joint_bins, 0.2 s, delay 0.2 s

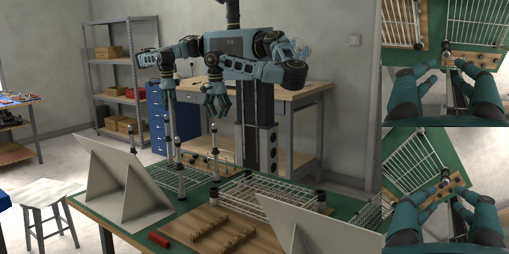R joints 75 51 -80 128 81 -95 -161, 363 -144 293, 0 0 -100, -55 -83 0, 32, tips 18 -24 131, 19 24 131, -19 24 131, -19 -24 131. L joints 58 48 -63 128 74 -104 166, 364 145 291, 0 0 -100, 5 -100 0, 32, tips 19 24 131, 19 -24 131, -19 -24 131, -19 24 131. Torso joints 833. Base. Camera 1423 1076 627, -67 -69 -26, -70 71 -7

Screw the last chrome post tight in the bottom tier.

121 129 122 127 117 135 127 72 128 128 128 128 128 128 128 128 128 128 128 128 121 129 122 125 117 136 125 74 128 128 128 128 128 128 128 128 128 128 128 128 128 128 128 128
